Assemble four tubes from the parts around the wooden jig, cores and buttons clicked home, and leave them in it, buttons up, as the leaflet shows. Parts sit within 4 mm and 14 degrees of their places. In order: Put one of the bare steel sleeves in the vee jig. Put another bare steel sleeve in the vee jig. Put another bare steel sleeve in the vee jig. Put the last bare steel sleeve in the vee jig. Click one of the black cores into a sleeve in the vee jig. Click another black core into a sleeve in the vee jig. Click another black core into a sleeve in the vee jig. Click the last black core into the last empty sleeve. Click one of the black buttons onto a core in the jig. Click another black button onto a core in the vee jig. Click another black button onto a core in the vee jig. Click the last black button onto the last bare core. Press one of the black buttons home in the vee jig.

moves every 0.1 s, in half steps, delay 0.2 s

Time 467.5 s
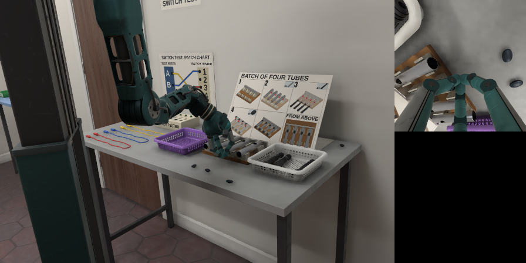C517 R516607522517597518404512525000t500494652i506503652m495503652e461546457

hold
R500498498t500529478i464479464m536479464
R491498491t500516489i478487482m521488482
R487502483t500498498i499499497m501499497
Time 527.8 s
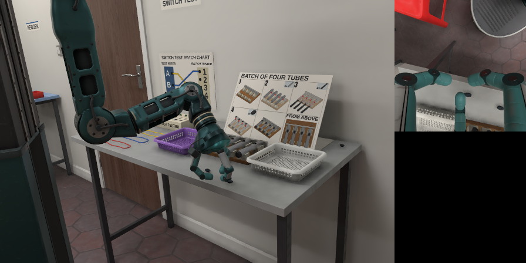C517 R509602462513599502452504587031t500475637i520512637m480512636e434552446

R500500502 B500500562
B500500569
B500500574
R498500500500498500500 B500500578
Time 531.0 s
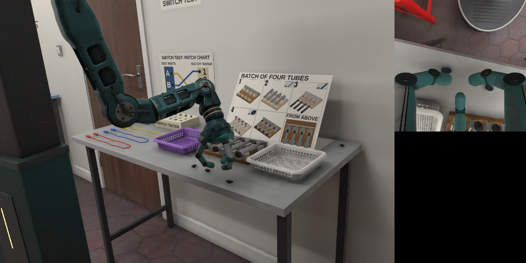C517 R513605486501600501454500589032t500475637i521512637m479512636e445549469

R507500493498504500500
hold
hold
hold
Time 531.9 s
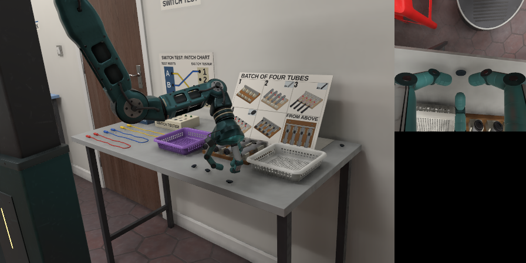C517 R518606482500600500461500592032t500475637i521512637m479512636e452547470

hold
R500518500
R498538500
R496546500502498500500
R498542500
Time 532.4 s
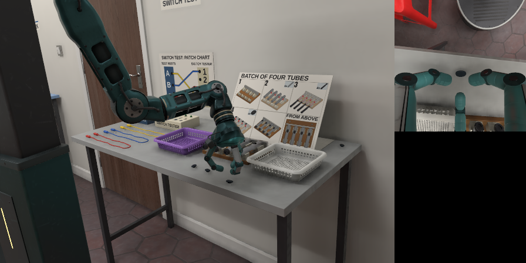C517 R518608482500600500461500592032t500475637i521512637m479512636e452547470

R498534500
R498524500
R500514500
R500504500
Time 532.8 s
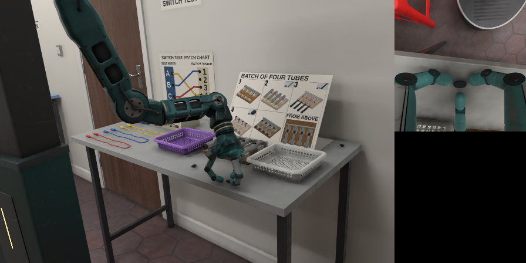C517 R517617482500600501461499592032t500475637i521512637m479512636e452547470

hold
Rt500503500i498499500m502499500
Rt500505500i496498500m504498500
hold
Rt500504500i496498500m504498500
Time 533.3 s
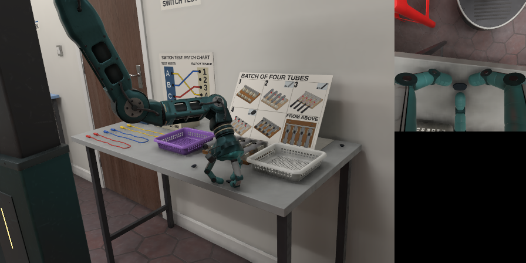C517 R517617482500600501461500592031t500476636i521512636m479512636e452547470

Rt500503500i496498500m504498500
Rt500503500i496498500m504498500
Rt500503500i496498500m504498500
Rt500504500i496498500m504498500
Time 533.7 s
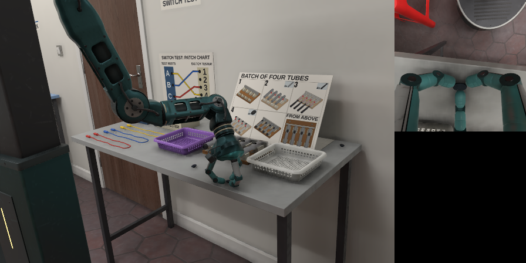C517 R517617482500600501461499592019t500482636i515509636m485509636e452547470

Rt500499500i499500500m501500500
Rt500500499i498499498m502499498
Rt500502498i496498497m504498497
hold
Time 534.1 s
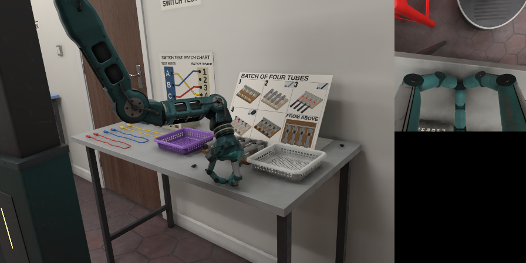C517 R517617482500600501461499592014t500484637i513508637m487508637e452547470

hold
R500494500
R500484500
R500470500m504497498
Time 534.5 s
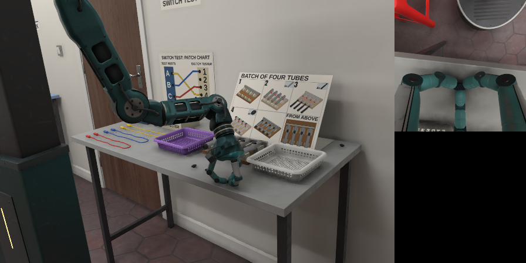C517 R517617482500600501461499592013t500485636i512507636m487507636e452547470

R500460500
R500458500
R500460500
R500476500
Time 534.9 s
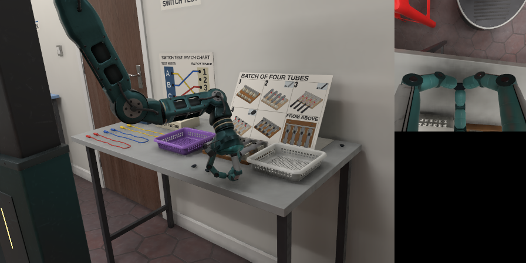C517 R517612482500600501461499592013t500484636i512507636m487507636e451547470

R500492500
hold
hold
R508494523500484500500
R516488553500464500500
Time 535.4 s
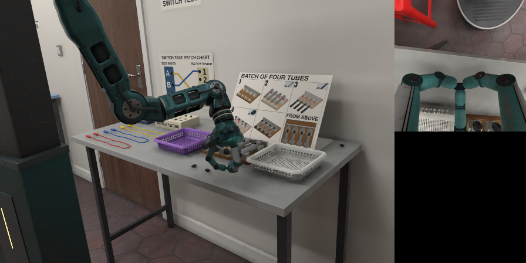C517 R517606482500600501461499592013t500484636i512507636m487507636e451547470

R527482582500444500500
R533478604500430500500
R536478615500422498500
R538478617502420498500
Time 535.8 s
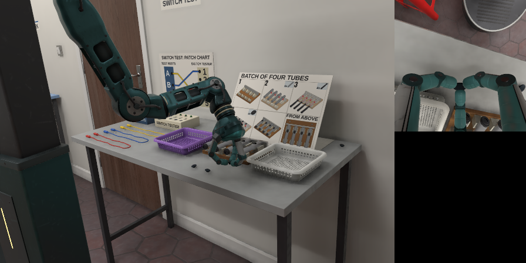C517 R522604495499600500435499576013t500484636i512507636m487507636e454545476

R538484617502420500500
R538488617502420500500
R537492615502422500500
R535492608502426498500
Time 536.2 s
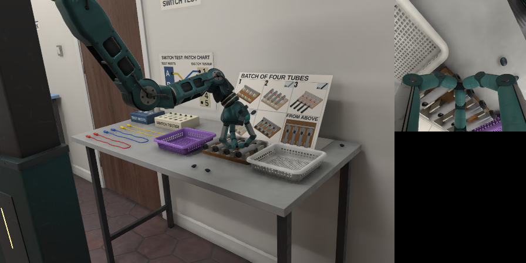C517 R529600520499600500404499527013t500484636i512507636m487507636e462539486

R527494586502442498500
R519496559502460500500i498498499m504497497
R510498529504480500500
hold
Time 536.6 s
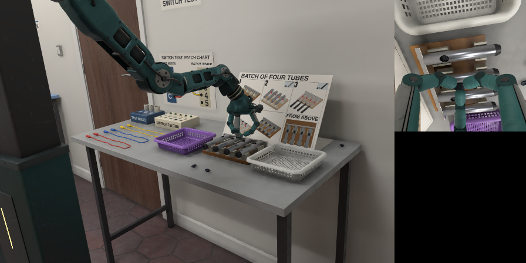C517 R536598539500600499402499482013t500484636i512507636m487507636e468531494

hold
hold
R500520500500504500500i497498498m503497497
R500538500500506500500i497498498m503497497
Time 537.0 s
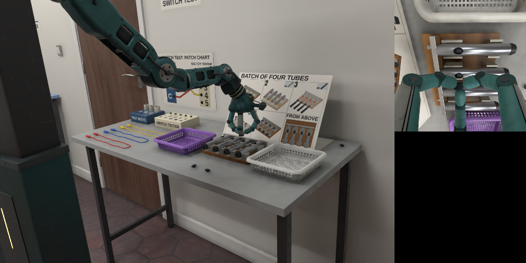C517 R537598543500600500404500473013t500484636i512507636m487507636e470529496

R500538500500506500500m503497498
R500526500i497498498m503497498
R500512500i497498498m503497498
Ri498498499m502497498
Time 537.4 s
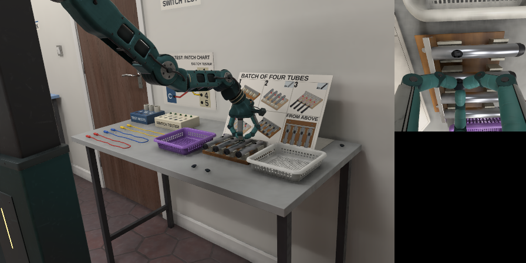C517 R537605543500600500403500477013t500484636i512507636m487507636e472527498

Rt500501500i500499500m501499500
Rt500499500i501500500m499500500
Rt500498500i502501500
Rt500498500i502501500m499501499
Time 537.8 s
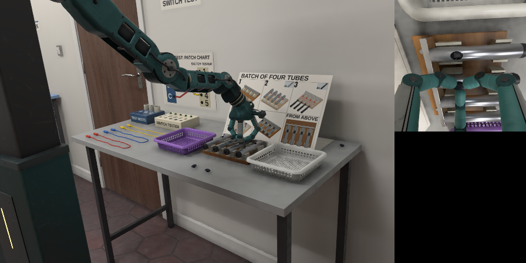C517 R537605543500600501403500477013t500484636i512507636m487507636e472526498

Rt500497500i503502500m498501499
Rt500497500m498501500
Ri502501501
hold
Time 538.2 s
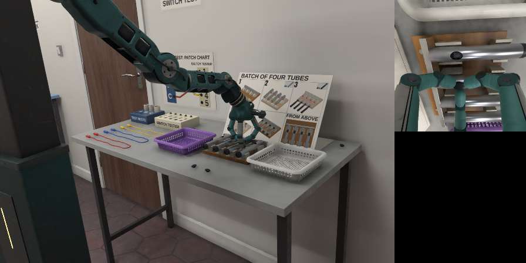C517 R537606543500600501403500477017t500482636i514508635m486508635e472527498

hold
R500490500500494500500t500501500
R500482500500490500500t500503501i499499501m502499501
R500484500500492500500t500505501i496498501m504498501
hold
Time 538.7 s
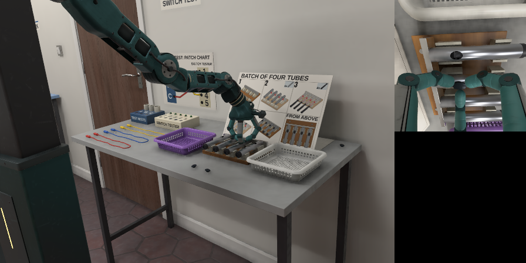C517 R537604543500600500403500474020t500481636i516509636m484509636e472528497

Rt500505500i495497500m505497500
Rt500504500i495497500m505497500
R500500502t500504500i495497500m505497500
Rt500504500i495497500m505497500
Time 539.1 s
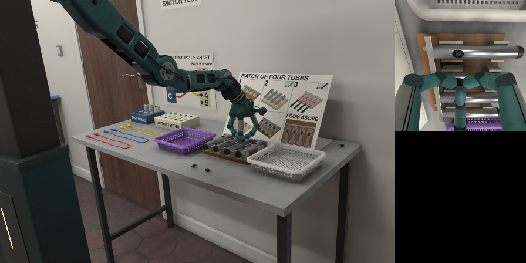C517 R537603543500600500404500472011t500486637i512507637m488507637e471528496

Rt500505500i495497500m505497500
Rt500505500i496498499
R498506500t500501499i497498498m503498498
R498514498t500503497i494497495m506497495
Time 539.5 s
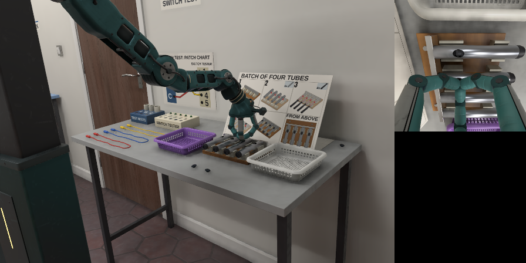C517 R537603543500600500404500472000t500491637i507504639m493504639e471528496

R498518498
R498522498t500503498m506497496
hold
R498518498t500506497i490494494m509495494
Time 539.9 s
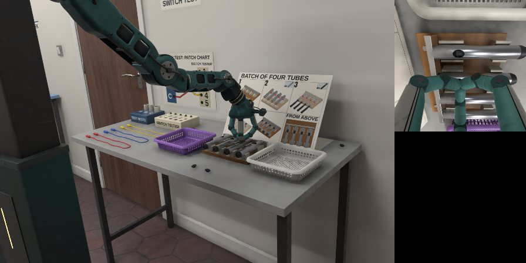C517 R537604543500600501404501472000t500492636i507504637m493504637e472527497

Rt500513491i481489484m519489484
Rt500519484i474485473m526485473
Rt500519483i474485471m526485471
hold
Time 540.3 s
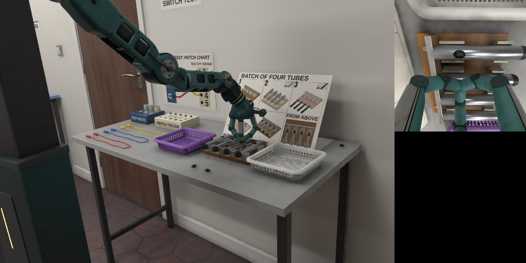C517 R537604543501600501404501472000t500494635i506503636m494503636e472527497

R496514496i474485472m526485472
R496506496t500513489i480489481m520489481
R498494496t500502496i494497493m506497493
R498486496t500492501i506503500m494503500
R498476498t500491501i508504500m492504500
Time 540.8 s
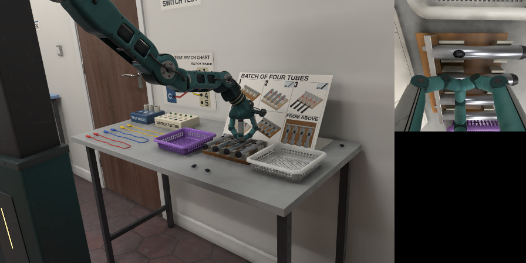C517 R537604543500600500404500472000t500493635i506503636m494503636e472528497

R494464497t500493502
R483456491500498500500i504502501m496502501
R452476474500494500500t500494500i506504501m494504501
R420502458498490500500t500490500i509505500m491505500
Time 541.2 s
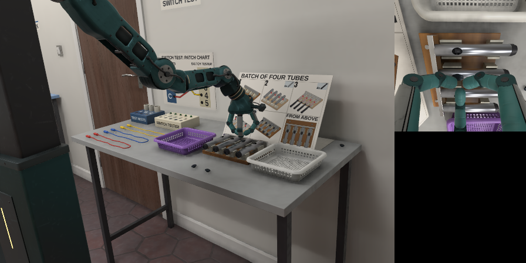C517 R535597542500600501404500472013t500485636i513507636m487507636e468532494

R403516448498486500500t500493500i507504500m493504500
R401516446500486500500
R399518446500486502500t500499500
R401518448500488502500
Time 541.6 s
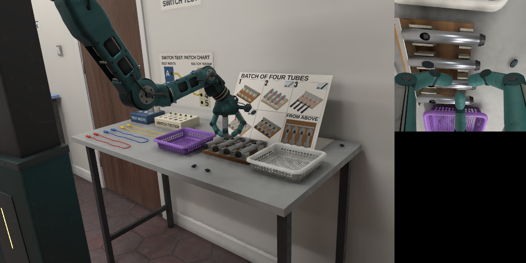C517 R517598532501600500407501463031t500476636i521512636m479512636e451545481

R406524450498488502500
R414528453498488502500
R431526462500490502500
R452520474500494502500
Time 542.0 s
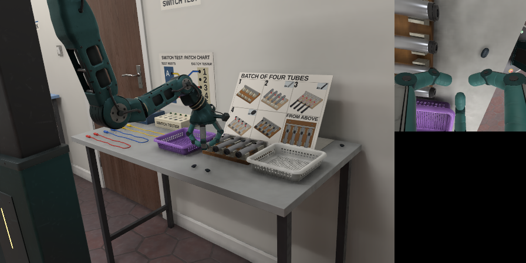C517 R497603521500600500411500455032t500475636i521512636m479512636e435551467

R475512488
hold
hold
hold
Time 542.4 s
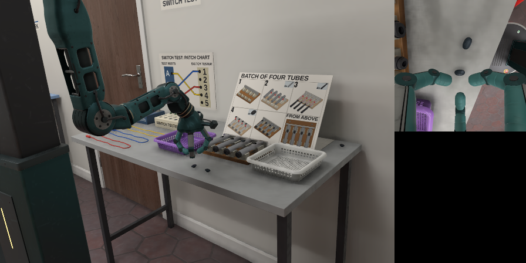C517 R490605518500600500412500453032t500475636i521512636m479512636e429552461

R500520500500498500500
R502538500
R502544498
R502540500500500498500
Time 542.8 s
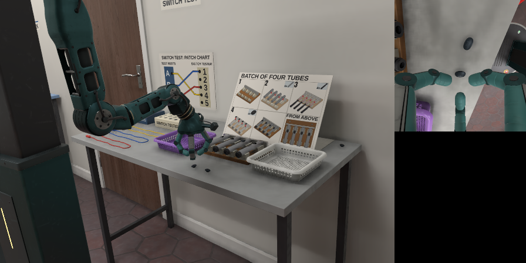C517 R490610518499600500412499452032t500475636i521512636m479512636e430552462

R500534500
R500526500
R500514500
hold
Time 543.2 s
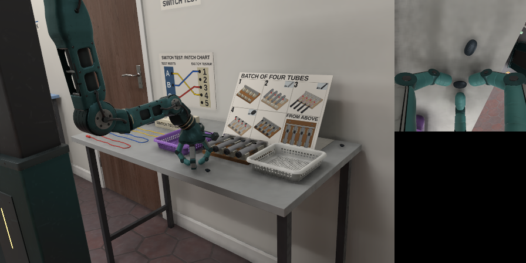C517 R490617518500600500412500452032t500475636i521512636m479512636e430552462

hold
Rt500503500i498499500m502499500
Rt500505500i496498500m504498500
Rt500505500
Rt500504500i496498500m504498500
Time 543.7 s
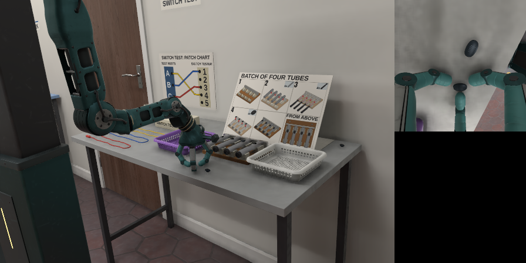C517 R491617518500600500412500452030t500477636i520512636m480512636e430552462

Rt500503500i496498500m504498500
Rt500503500i496498500m504498500
Rt500503500i496498500m504498500
Rt500504500i496498500m504498500
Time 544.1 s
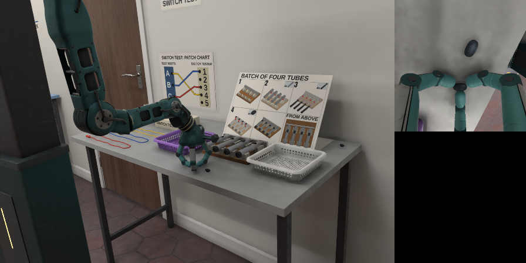C517 R490617518500600500412500452019t500482636i515509636m485509636e430552462

Rt500499500i500500501m500500501
Rt500500499i498499498m502499498
Rt500502498i496498497m504498497
hold
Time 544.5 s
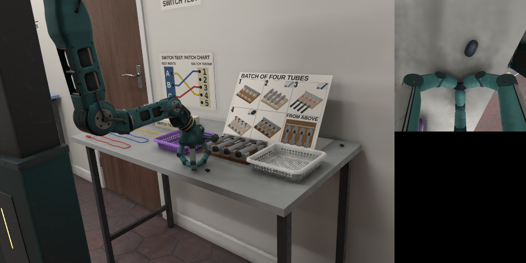C517 R490617518500600500412500452014t500484637i513508637m487508637e430552462

Rt500503499
R500494500
R500484500m504497498
R500472500
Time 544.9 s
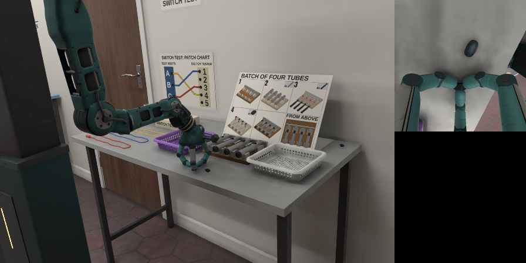C517 R490617518500600500412500452013t500485636i512507636m487507636e430552462

R500462500
R500456500
R500458500
R500474500
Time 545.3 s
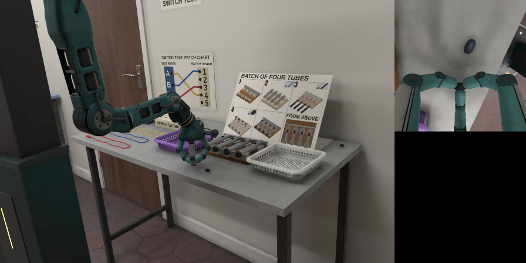C517 R490611518500600500412500452013t500485636i512507636m487507636e429552461

hold
hold
hold
R520490518500502500500
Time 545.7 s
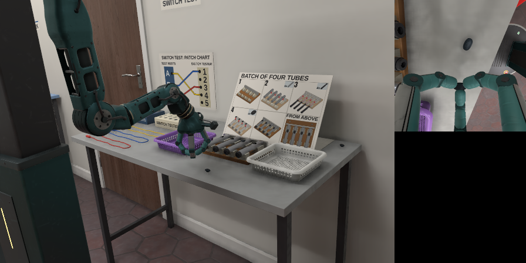C517 R490606518500600500412500452013t500485636i512507636m487507636e429552461

R541480539500506500500
R565474559500510500500
R578472572500512500500
R587476579500514500500
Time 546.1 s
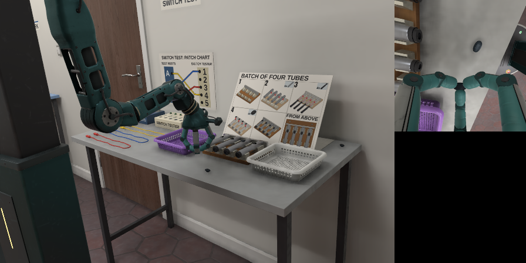C517 R496604523500600500411500454013t500485636i512507636m487507636e433551466

R587486581500514500500
R587490579500514500500
R582492576500512498500
R567492563502510498500
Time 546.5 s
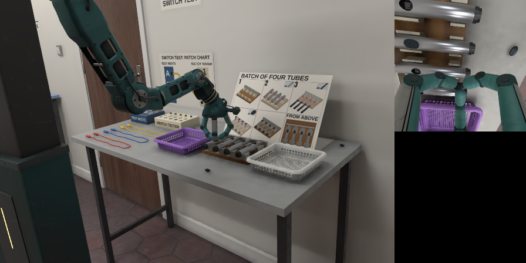C517 R517599542499600499406499465013t500485636i512507636m487507636e455541488

R548494546502508498500
R524498522
hold
R500500498
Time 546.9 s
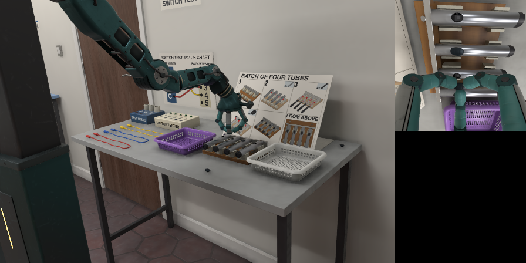C517 R528598552500600500405500470013t500485636i512507636m487507636e466530500

hold
R500504500
R500520500500498500500
R498536500500496500500
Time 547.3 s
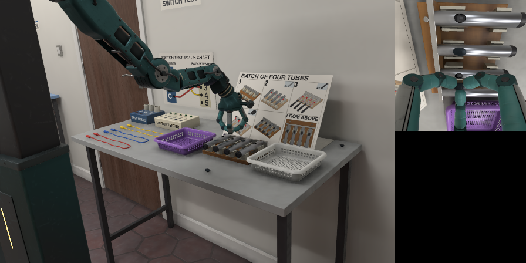C517 R528599552500600500405500470013t500485636i512507636m487507636e466530499

R498536498
R498524500
R500512500
Rt500502499i498499499m503497498
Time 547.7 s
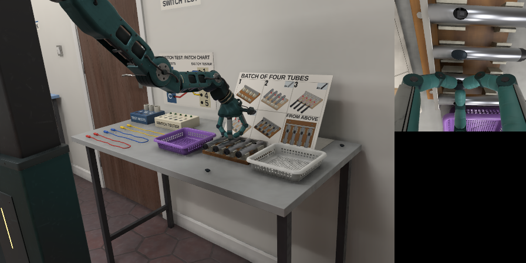C517 R527605552500600500405500468013t500485636i512507636m487507636e467529500

Rt500501500i499500500m501499499
Rt500499500i501500500m499500500
Rt500498500i501501500m499501500
Rt500497501i502501500m499501500
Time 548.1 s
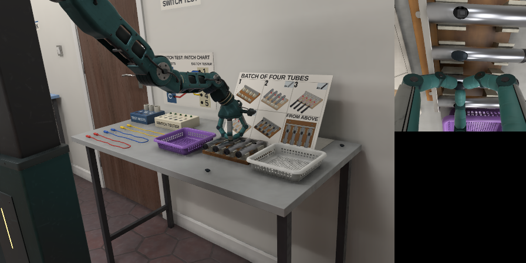C517 R528605552500600500405500468013t500485636i513507636m487508636e467528500

Rt500497500i503502500m498501499
Rt500496501m498501500
Rt500496501i503502500m498501500
Ri501501500
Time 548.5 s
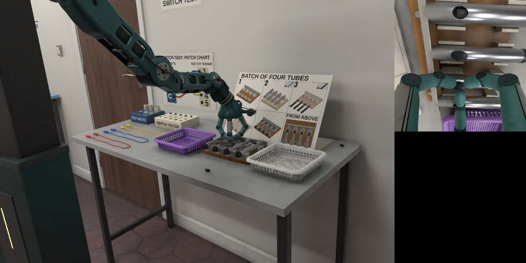C517 R527606552500600500405500468018t500483635i515509635m485509636e467529500

hold
Rt500498501
hold
Rt500498502
R500498500t500499502
R500490500500504500500
R500482502500506500500
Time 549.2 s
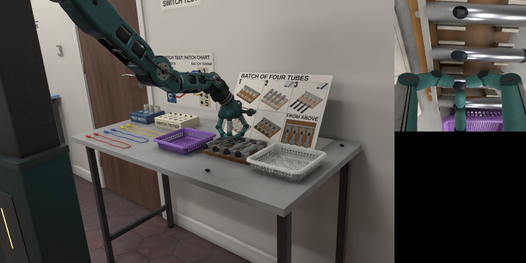C517 R527605552500600500405500468023t500479636i516510635m483510636e467529500

R500484502500506500500t500501500
Rt500501499i500500501
Rt500501499
Rt500504499i499499501m502499500
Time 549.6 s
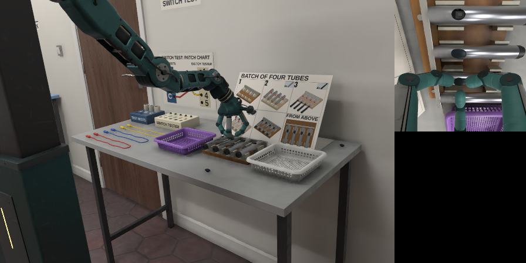C517 R527603552500600500404500472022t500480637i517510636m483510636e466529500

Rt500505500i496498500m504498500
Rt500505500i496498500m504498500
Rt500504500i496497500m504498500
Rt500504500i496498500m504498500
Rt500504500i496497500m504498500
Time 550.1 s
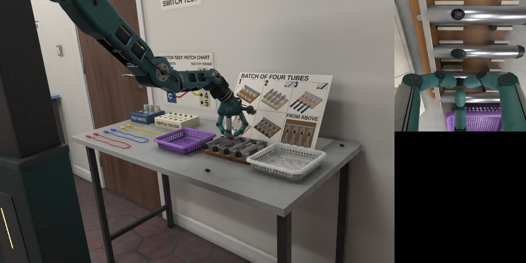C517 R527603552500600500404500472014t500485636i513508636m487508636e466529500

Rt500504500i496497500m504498500
Rt500504500i496497500m504497500
Rt500504500i495497500m504497500
Rt500505500m504497500
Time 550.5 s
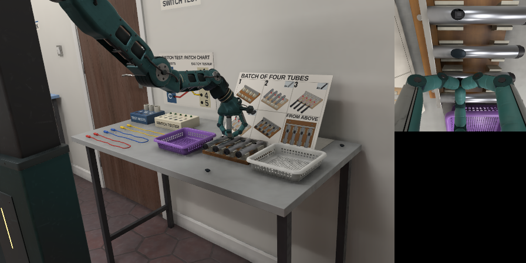C517 R527603552500600500404500472003t500490636i508505637m491505637e466529500

Rt500502499i497498498m503498498
R500508500t500503497i495497496m505497496
R498514500t500503497m505497496
R498516498
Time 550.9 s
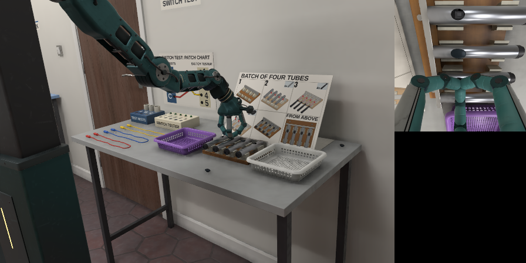C517 R527603552500600500404500472000t500492637i507504638m493504638e466529500

R498520498
R498520498
Rt500506497i491495494m509495494
Rt500514490i481489484m519489484
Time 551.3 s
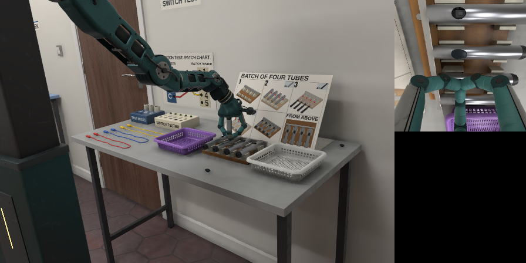C517 R528604552501600501404501472000t500493636i507504637m492504637e467528501

Rt500519483i474485472m526485472
Rt500520483i474485472m526485472
R496516494
R496514494t500519484
R498506494t500513489i481489481m519489481
R498494494t500501496i495497493m505497493
